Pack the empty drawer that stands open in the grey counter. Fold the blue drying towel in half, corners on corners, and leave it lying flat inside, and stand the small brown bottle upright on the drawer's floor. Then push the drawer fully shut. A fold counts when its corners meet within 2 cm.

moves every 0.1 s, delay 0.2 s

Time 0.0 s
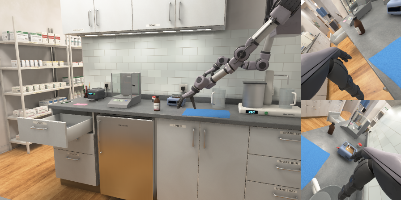C510 R630548745500600500406500534096t515488623i526605624m505606625r484606622l460602603e723508699 L567584650500600500594500466096t515512623i526395624m505394625r484394622l460398603e647488613

hold
B501502498
B502509492
B505518484
B508527476
B511535469
B513543462
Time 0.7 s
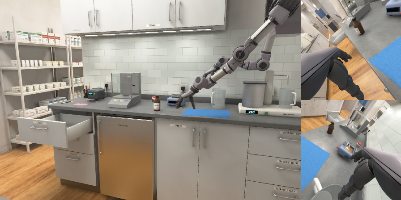C510 R631548743500600500408500538096t515488623i526605624m505606625r484606622l460602603e722508693 L564584651500600500592500462096t515512623i526395624m505394625r484394622l460398603e643488611

B516550456
B518555450
B520560445
B521563443
B522566441
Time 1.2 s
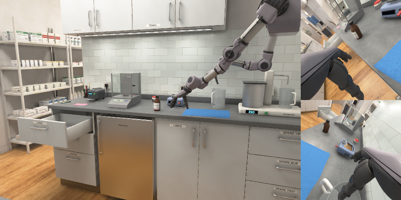C510 R633548735500600500415500553096t515488623i526605624m505606625r484606622l460602603e715508670 L552584655500600500585500447096t515512623i526395624m505394625r484394622l460398603e622488602

B522567439
B522567439
B522564441
B521563443
B519559447
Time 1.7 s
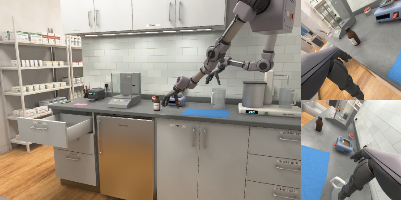C510 R635548723500600500429500571096t515488623i526605624m505606625r484606622l460602603e700508642 L537584664500600500571500429096t515512623i526395624m505394625r484394622l460398603e595488597

B517553452
B516548456
B514542462
B510534470
B507526476
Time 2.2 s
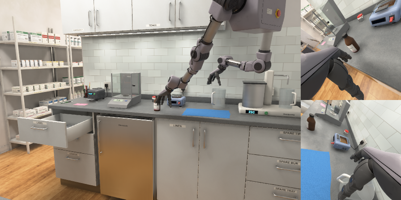C510 R633548715500600500443500582096t515488623i526605624m505606625r484606622l460602603e684508623 L527584673500600500557500418096t515512623i526395624m505394625r484394622l460398603e572488597

B505517484
B503509492
B502505497
B505509496
B510519491
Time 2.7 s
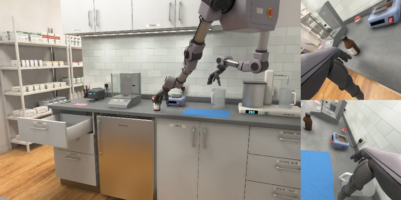C510 R633548712500600500447500585096t515488623i526605624m505606625r484606622l460602603e678508618 L525584677500600500553500415096t515512623i526395624m505394625r484394622l460398603e565488598

B515530487
B519538483
B523544479
B527551475
B529555474
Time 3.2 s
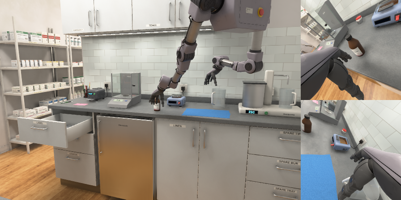C510 R623548711500600500452500588096t515488623i526605624m505606625r484606622l460602603e663508614 L513584681500600500548500412096t515512623i526395624m505394625r484394622l460398603e549488600

B531558473
B532560472
B533561471
B532559471
B530556473
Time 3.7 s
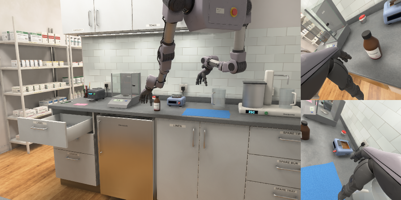C510 R602548709500600500461500592096t515488623i526605624m505606625r484606622l460602603e632508610 L490584691500600500539500408096t515512623i526395624m505394625r484394622l460398603e518488607

B527552475
B524546478
B521541481
B517532485
B512523489
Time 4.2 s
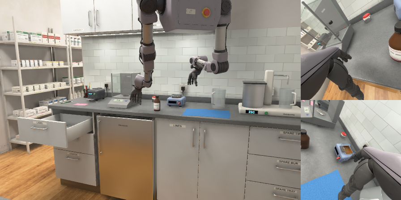C510 R585548710500600500470500595096t515488623i526605624m505606625r484606622l460602603e606508608 L471584702500600500530500405096t515512623i526395624m505394625r484394622l460398603e492488616

B507514493
hold
hold
hold
hold
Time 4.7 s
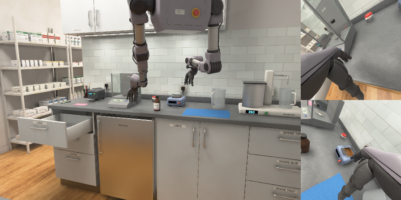C510 R581548710500600500472500596096t515488623i526605624m505606625r484606622l460602603e599508608 L467584705500600500528500404096t515512623i526395624m505394625r484394622l460398603e485488618

hold
hold
R495493499500499501500t500502501i500498501m500498500r500498500l500499501 L499497501500501499500t500498501i500502501m500502500r500502500l500501501
R489484499499498503500t500505501i499495501m500494500r500495500l501496502 L498494503501502497500t500495501i499505501m500506500r501506500l501504502
R482474499498497505500t500508501i499492501m500491500r501492500l501494503 L498490505502503495500t500492501i499508501m500509500r501509500l501506503
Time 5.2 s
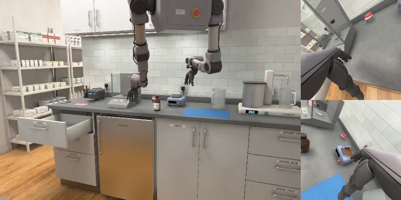C510 R580547710500600500471500596096t515488623i526605625m505606625r484606622l460602603e599508608 L467584705501600500528500404096t515512623i526395625m505394625r484394622l460398603e486489618

R477466498498495507500t500510501i499490500m500490500r501490500l502493503 L498486506502504493500t500490501i499510500m500510500r501510500l502507503
R473460497498494509500t500511500i499490500m500489500r501489500l501494503 L498482506502506492500t500489500i499510500m500511500r501510500l501506503
R472458497497494509500t500511500i499490500m500489500r501489500l501494502 L498480506502506491500t500489500i499510500m500511500r501510500l501506502
R472458496496494509500t500511500i499490500m500489500r501489500l501494502 L498474504503506490500t500489500i499510500m500511500r501511500l501506502
R471457497497493510500t500511500i499489500m500489500r501489500l502492502 L498468502503507490500t500489500i499511500m500511500r501511500l502508502
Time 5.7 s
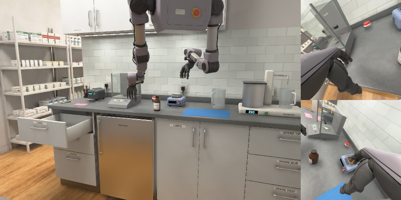C510 R568529709487599496463499593072t515503624i524590626m505591625r485591622l462593608e595507613 L467576708513599503520500402072t515497624i524410626m505409625r485409622l462407608e485492614

R473460497497494509500t500511500i499489500m500489500r501489500l502491501 L500461497502506491500t500489500i499511500m500511500r501511500l502509501
R474461498498495508500t499500500i500500499m500499500r500494500l502491500 L501453495502505493500t499500500i500502500m500503500r501506500l502510500
R478468498498496506500t500511499i500495499m500497499r500495500l502491500 L502451491502504494500t500490499i500505499m500503499r500506500l502509500
R482474498498497504500t500499500i500498500m500498500r500499500l500501500 L502451489501503495500t500501500i500502500m500501500r500501500l500499500
R484478498498497504500t500503500i500495500m500495500r500497500l500499500 L502449487501502495500t500497500i500505500m500505500r500503500l500501500
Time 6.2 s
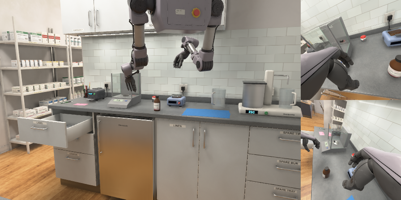C510 R553508707474596490454497589051t515514625i523580625m505580625r486578622l465579609e588504622 L467554706528596506510503401050t515486625i523421625m505421625r486422622l465422609e484498605

R486480499499497504500t500501500i500497500m500496500l501497500 L502449487500502496500t500497500i500502500m500501500l501503500
R488481499499498504500t501517497i499493499m500497499 L503451486500502496500t501478496i499510498m500505499
R487481499499498504500t500501500i500499500m500499500l500499500 L503451487500503495500t500499500i500501500m500501500l500501500
R487481498499497504500t500504499i500498500m500498500l500499500 L502450487500503495500t500497500i500502500m500502500l500501500
R488482499499497504500t499493501i500502501m500500501 L501451488501502496500t500510502i500496501m500500501
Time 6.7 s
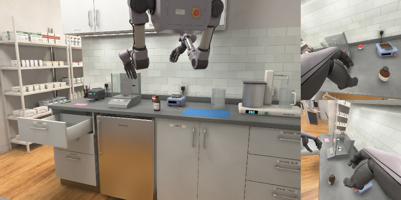C510 R545497706467593486450496587032t516526623i523572625m505575625r487575622l466576609e582502628 L469527699535593506505505400028t515471623i523430624m505426625r487425622l466425609e485500600

R487482499498498504500 L502449487501502496500
R487481499498498504500 L503449487500502496500t500504500
R487481499499497504500i500501500 L502450488500502495500i500499500
R488482499499497504500 L502450488500502495500
R488483498499498504500 L501453488500502496500
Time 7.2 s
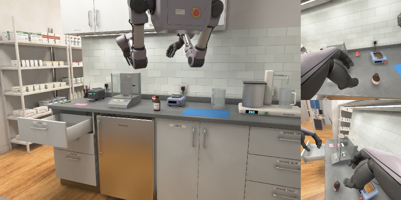C510 R538487705461591482447494584040t515519624i523574626m505574626r487575622l466575609e577498634 L471500692542591506501507400039t515481624i523426625m505426626r487425622l466425609e481499603

R489484499499498503500 L502457490500502496500
R491487499499498502500 L502467493500501497500
R494492500499499502500 L501477495500501498500
L500489497
R499499500 L500497500500500499500
